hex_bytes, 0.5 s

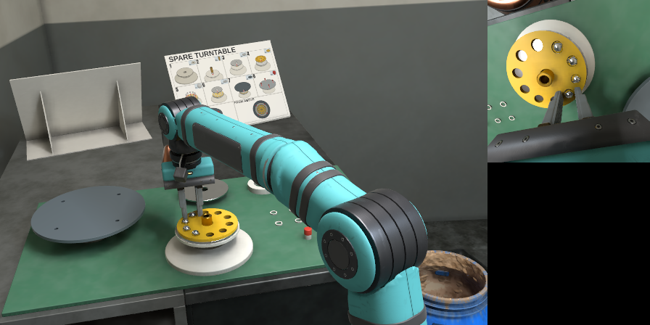R -150 607 1107, 0 100 1, -98 0 -18, 24. Camera 701, -2 41 91, 100 5 0

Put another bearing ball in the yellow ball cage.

7DF63C6DB7E98057FFBB3
